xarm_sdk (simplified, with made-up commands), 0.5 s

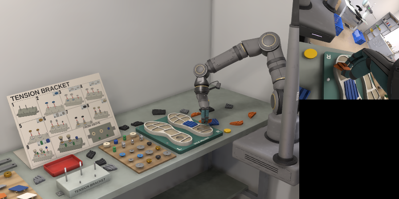R 337 181 64, 1 -1 -100, -73 69 -1, 17, tips 13 23 104, 18 54 105, 4 52 105. Base. Camera -846 1410 844, 73 -57 -37, -63 -78 -4
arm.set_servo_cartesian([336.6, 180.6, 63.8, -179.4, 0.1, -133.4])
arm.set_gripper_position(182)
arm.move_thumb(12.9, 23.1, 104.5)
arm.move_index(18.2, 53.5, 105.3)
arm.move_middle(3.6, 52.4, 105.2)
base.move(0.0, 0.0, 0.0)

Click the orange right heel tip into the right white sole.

arm.set_servo_cartesian([298.5, 209.8, 52.0, -179.6, -0.3, -110.1])
arm.set_gripper_position(26)
arm.move_thumb(14.0, 33.6, 101.6)
arm.move_index(17.7, 46.5, 103.4)
arm.move_middle(3.7, 49.9, 104.0)
